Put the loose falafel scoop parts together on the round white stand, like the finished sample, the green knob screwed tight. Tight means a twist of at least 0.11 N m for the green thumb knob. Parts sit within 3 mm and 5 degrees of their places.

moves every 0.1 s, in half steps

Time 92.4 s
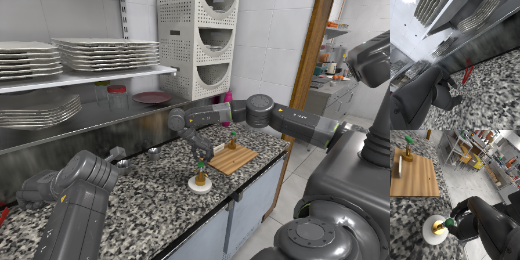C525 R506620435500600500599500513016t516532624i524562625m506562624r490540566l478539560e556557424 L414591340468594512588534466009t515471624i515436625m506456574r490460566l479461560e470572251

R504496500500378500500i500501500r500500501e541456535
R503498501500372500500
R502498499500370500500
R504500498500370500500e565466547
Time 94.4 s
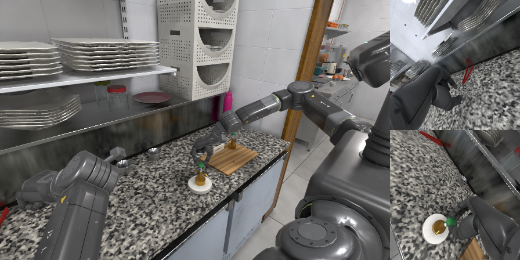C525 R506622435500600500404500529017t514531624i524563625m506564626r490540567l479539560e602551451 L415591340468594512588534466009t515471624i515436625m506456574r490460566l479461560e470572251

R503502501500598500500i500499500
R503502501500614500500
R503502501501624502500t501499501m500499500e402496463
R503502501503630501500m500498500
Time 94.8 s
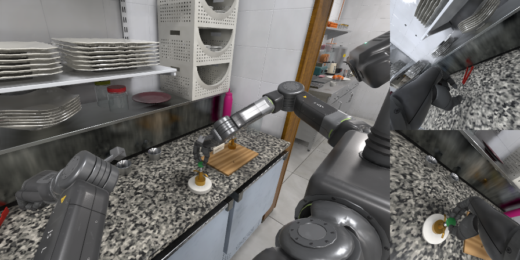C525 R506622435500600499447501585017t514531624i524563625m506564625r490540567l479539560e589550447 L414591340468594512588534467009t515471624i515436625m506456574r490460566l479461560e470572251

R503502501502634499500
R502502499502632499500
R502502499502632499500i500500501
R504504498502632499500t502500500m501500500e416520438
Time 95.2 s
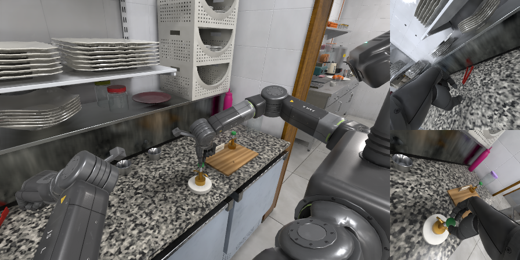C525 R506622435499600500533500594018t514530625i524563625m506563625r490540567l479539560e570554437 L414591340468594512588534466009t515471624i515436625m506456574r490460566l479461560e470572251

R504502498500632500500e421510435
R502500499500632500500t502501500
R502502499500632500500
R503498501500616500500t502501499i500499499m499499500e458530459
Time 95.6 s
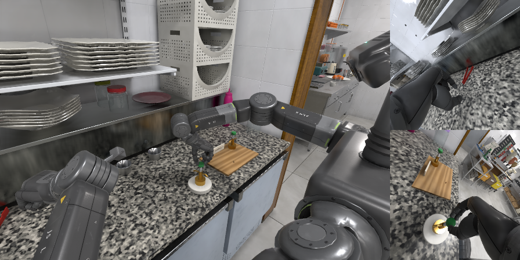C525 R506622435499600500595501532018t515530625i524563626m507564625r490540567l479539560e558559426 L414591340468594512588534467009t515471624i515436625m506456574r490460566l479461560e470572251

R504486500500572500500t502501499
R504476500t501502499e487482484
Rt500501500e495482491 Le501498497
R504490498t499500500i500501500
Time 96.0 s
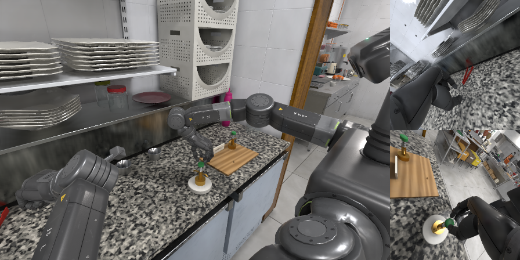C525 R506619435499600500600501501016t516531624i524562625m506563625r490540567l479539560e555557423 L414590340468594512588535467009t515471624i515436625m506456574r490460566l479461560e470570251

hold
hold
R503498501499452498500e513498511
R503500501502402499500
